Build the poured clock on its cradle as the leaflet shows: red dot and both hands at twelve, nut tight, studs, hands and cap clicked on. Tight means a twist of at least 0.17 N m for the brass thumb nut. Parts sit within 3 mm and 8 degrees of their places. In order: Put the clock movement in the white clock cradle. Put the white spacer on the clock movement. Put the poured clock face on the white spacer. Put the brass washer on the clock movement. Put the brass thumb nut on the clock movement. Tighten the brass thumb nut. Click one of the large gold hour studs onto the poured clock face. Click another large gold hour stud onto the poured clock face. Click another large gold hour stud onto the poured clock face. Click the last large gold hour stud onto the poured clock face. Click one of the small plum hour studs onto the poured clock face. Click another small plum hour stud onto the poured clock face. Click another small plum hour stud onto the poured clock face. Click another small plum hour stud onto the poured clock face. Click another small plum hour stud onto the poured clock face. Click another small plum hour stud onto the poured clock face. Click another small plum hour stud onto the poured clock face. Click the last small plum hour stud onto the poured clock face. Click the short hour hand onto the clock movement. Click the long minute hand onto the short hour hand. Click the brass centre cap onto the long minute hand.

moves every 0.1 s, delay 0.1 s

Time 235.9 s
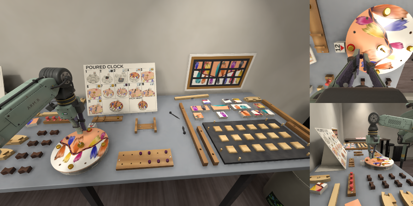C534 R411604355501600500507500400009e414560268

R491509506
R497504503
hold
hold
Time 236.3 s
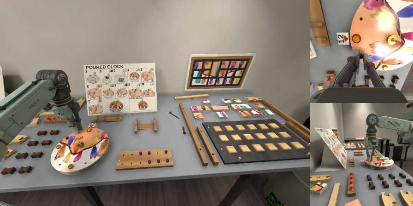C534 R408606358500600500506500400009e413561269

hold
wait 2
R500504500
R500507500
R500509500
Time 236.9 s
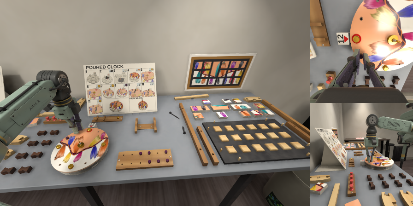C534 R408608358500600500506500400009e413562268

R500507500
R500507500
R500510500
hold
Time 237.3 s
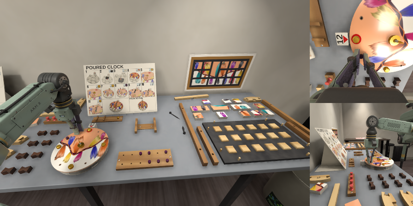C534 R408609358500600501507501400009e413563269

hold
R499506500
R499503500
R500500500
R500498500
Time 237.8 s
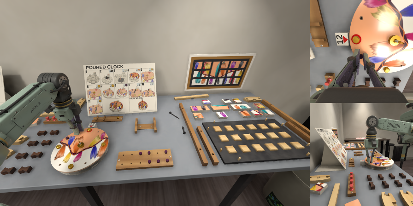C534 R408609358500600500507500400009e413563268

R500497500
hold
hold
hold
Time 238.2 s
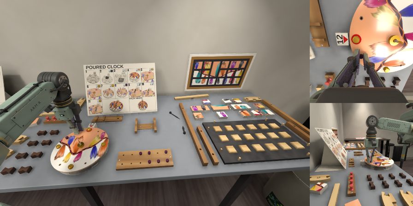C534 R408608357500600500506500400009e413563269

hold
R499501500
R499502500500500500511
R500502500
R500501500
hold
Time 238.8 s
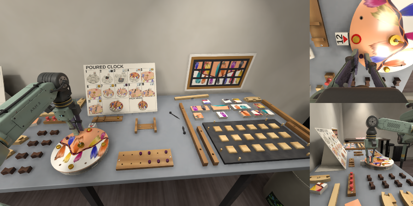C534 R408609358500600500506500400020e413563268

hold
hold
R508492498e501493498
R518484495e502487494
R534486489e500489488
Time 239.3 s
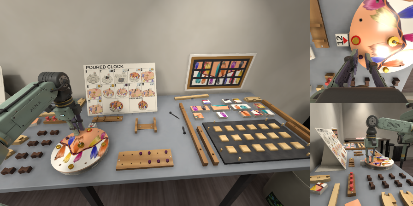C534 R411606357500600500506500400020e413560267

R547495484e498495486
R554500483e498496486
R555500483e500494491
R556500482e501493494
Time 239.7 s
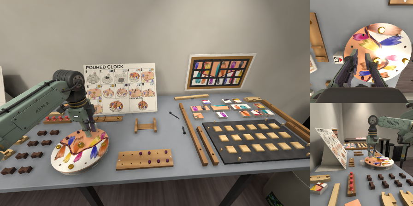C534 R432605350499600501506501400020e413558262

R555500482e501495498
R555500482e502494501
R556500482e503493505
R555500483e504492508
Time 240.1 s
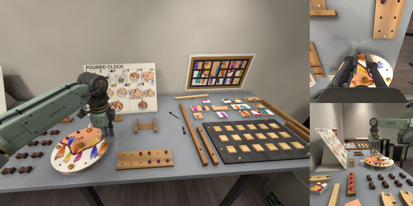C534 R455605342499600500506500400020e414555262

R555500483e506491512
R556500483e507490515
R554501483e508490517
R540506487e506494515
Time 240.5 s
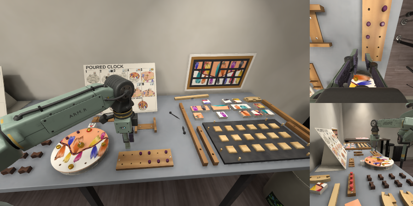C534 R477605335499600500506500400020e417550268

R525511492e503500511
R512510497e501502506
R505505499
hold
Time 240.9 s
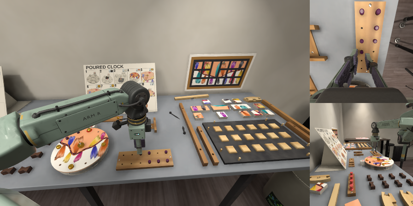C534 R484608332499600500506500400020e418550271

R501500500
hold
hold
hold
R500507500
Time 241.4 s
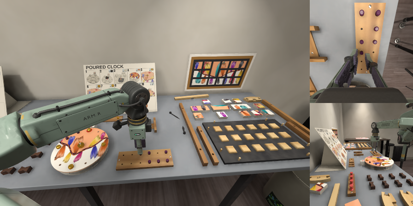C534 R484608332500600500506500400020e418550271

R500514499
R500516499
R500513500
R500507500
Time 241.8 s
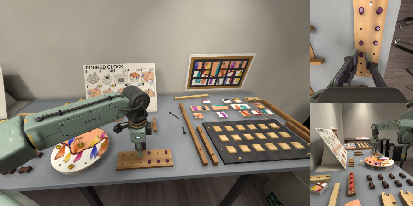C534 R484613332500600500506500400020e417553272

R500503500
hold
R500500500500500500480
hold
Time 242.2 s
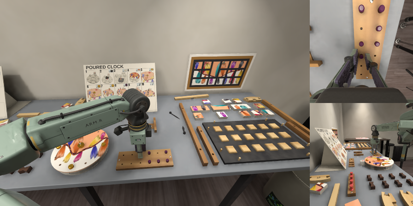C534 R484615332500600500506500400020e417553272

hold
hold
hold
hold
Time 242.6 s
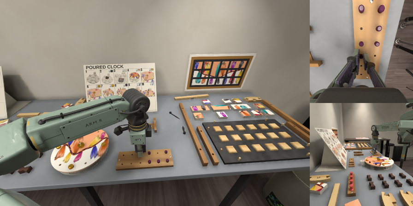C534 R484615332500600500506500400010e417553272

hold
hold
hold
hold
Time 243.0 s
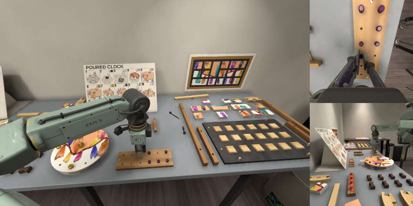C534 R484615332500600500506500400009e417553272

R500487500
R497474501e503488495
R484471508e501490491
R469477516e498497489
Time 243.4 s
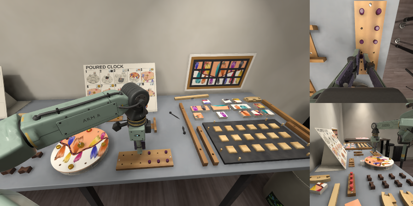C534 R483608333500600500506500400009e417551271

R457488522e495505490
R451496524e495507492
R450500524e495509495
R450500525e496509498
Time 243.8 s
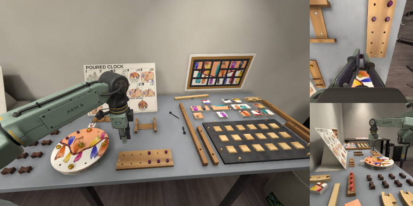C534 R463603343501600500506500400009e415553267

R449501525e498507501
R450501525e499507504
R450501525e500507507
R452501524e501505510
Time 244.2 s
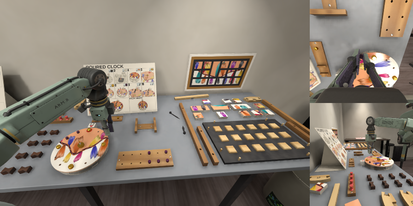C534 R442603353501600500506499400009e415556268

R464506518
R478511511
R489510506
hold
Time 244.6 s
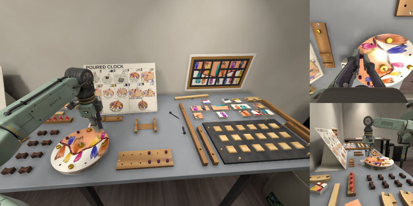C534 R431606359500600500506500400009e415558271

hold
R500500500
hold
hold
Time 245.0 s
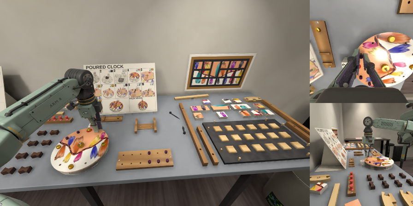C534 R431606359500600500506500400009e415559271

hold
R500504501
R500508501
R500509501
R500507500
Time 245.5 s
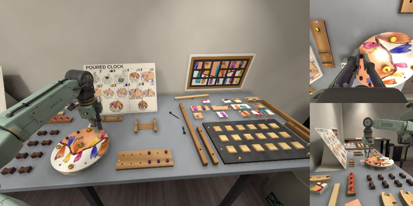C534 R431608359500600500506500400009e415560271

R500507500
R500510500
hold
hold
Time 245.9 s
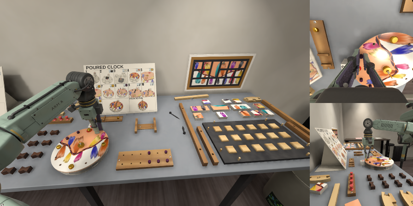C534 R431609359500600501506501400009e414561272

R500506500
R500503500
R500500500
R500498500e501495500
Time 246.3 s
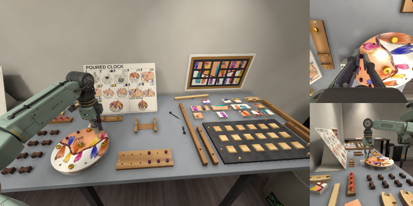C534 R431609359500600500506500400009e414561271

R500497500
hold
hold
hold
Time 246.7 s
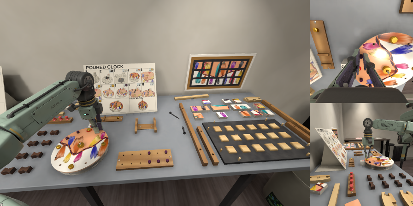C534 R431608359500600500506500400009e415560271

hold
R500501501
R500502501500500500511
R500502501
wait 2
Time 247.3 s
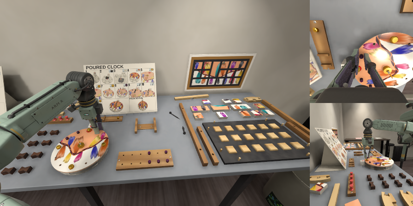C534 R431609359500600500506500400020e414560271

hold
hold
R507492496
R517485492
R533487486e501491494
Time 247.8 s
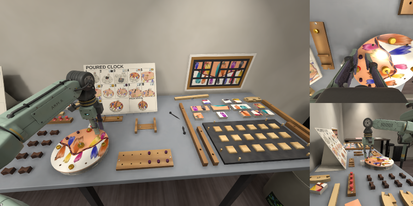C534 R434606358500600500506500400020e415559270

R545496482e501491494
R553499479e501492495
R553499478e502492498
R553500478e503493502
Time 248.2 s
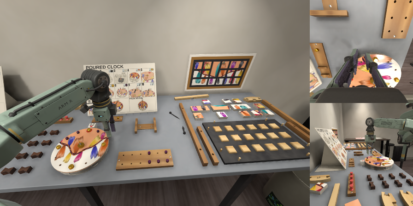C534 R454605349499600500506500400020e415555269

R554501478e504492505
R554500478e506491509
R553500478e507492512
R553500479e509490515
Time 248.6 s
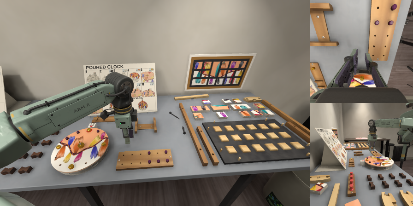C534 R476605340499600500506500400020e418551272

R550501480e508498520
R540506484e504511522
R524512490e501515517
R512510496
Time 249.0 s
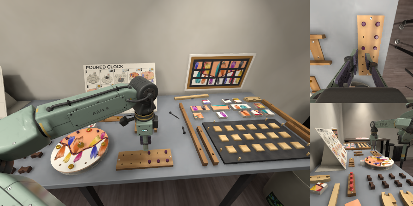C534 R492607333499600500506500400020e420552279

hold
R501501500
hold
hold
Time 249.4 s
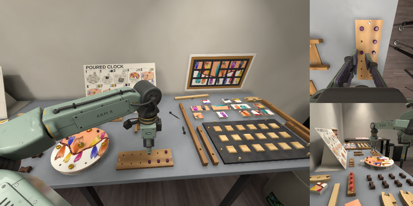C534 R493608333500600500506500400020e420553280

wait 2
R500507499
R500514499
R500516499
R500514499
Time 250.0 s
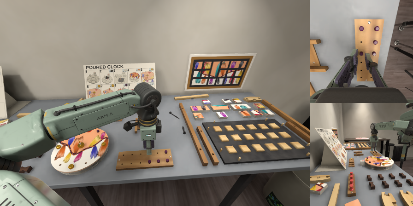C534 R493612333500600500506500400020e419555281

hold
R500503500
R500500500
R500500500500500500480
hold
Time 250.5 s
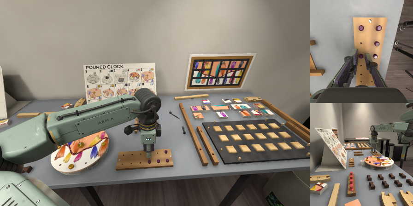C534 R493615333500600500506500400020e419557281

hold
hold
hold
hold
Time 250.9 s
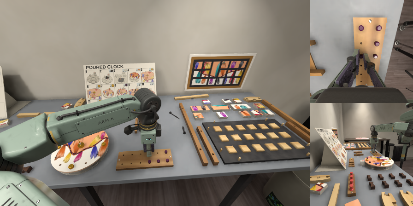C534 R493615333500600500506500400010e419557281

hold
hold
hold
hold
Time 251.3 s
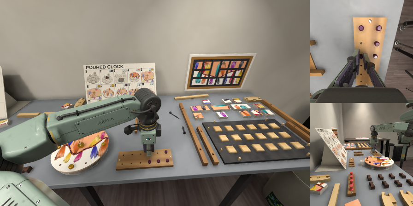C534 R493615333500600500506500400009e419557281

R500488500
R498475501e502487495
R485471505
R470476510
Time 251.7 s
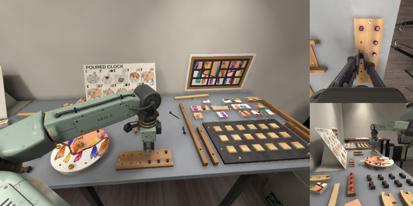C534 R493610333500600500506500400009e420554280

R458487514
R452495516e490508480
R450500517e492508483
R448501518e493507485
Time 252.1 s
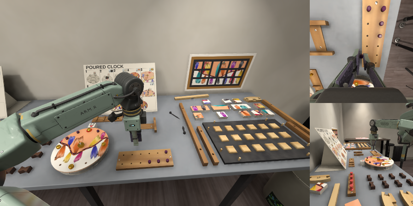C534 R475603339501600500506500400009e415556271

R448501517e494508488
R449501517e496507492
R449501517e497507494
R452502517e498505497
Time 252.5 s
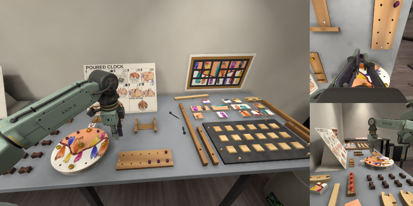C534 R454603346501600499506499400009e413560267

R463506513
R477510508
R490509503
R497504501
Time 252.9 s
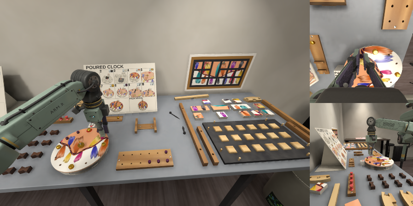C534 R440606351501600500506500400009e413563267

hold
hold
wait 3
R499504501
R499508501
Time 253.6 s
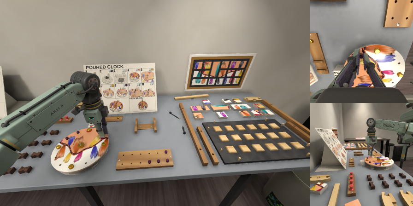C534 R440606351500600500506500400009e413563267

R500509501
R500508501
R500507500
R500509500
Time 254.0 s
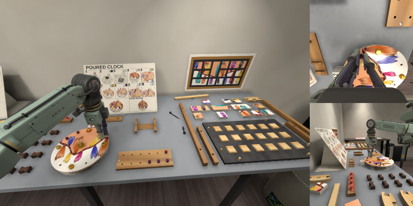C534 R440609351500600500506500400009e412564267

R500510500
hold
R500506501
R500503501
R500500501
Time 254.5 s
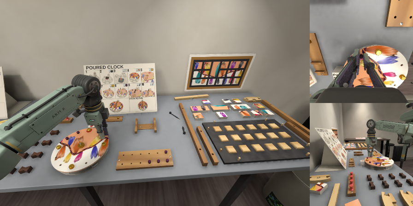C534 R440609351500600500507500400009e412565267

R500497500
hold
hold
hold
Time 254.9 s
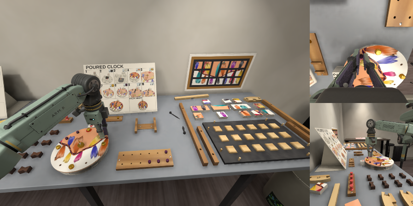C534 R440608351500600500507500400009e412564267

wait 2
R500501500500501500500e500498498
R501502499500502500511e500498498
R501502499500502500500
hold
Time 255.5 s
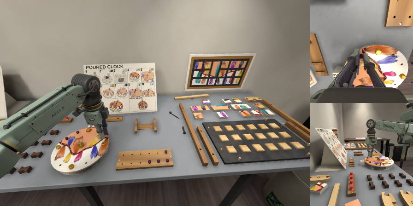C534 R440609351500600500505500400013e412564267

hold
hold
hold
R506492497
R513485493
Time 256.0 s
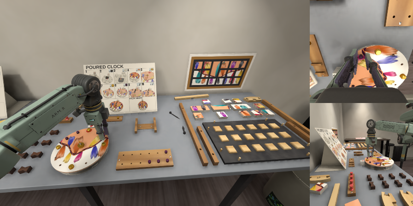C534 R440609351500600500504500400020e412563266

R527487486
R539495480e501492496
R546499477e501492496
R547499476e502491499
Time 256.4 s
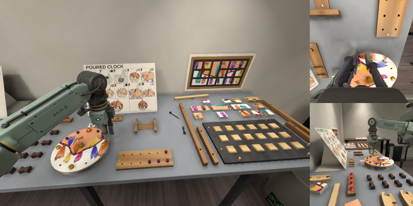C534 R453605344500600500504500400020e413560265

R546500476e502495503
R547500476e503493506
R547500477e505491509
R547500477e506489511
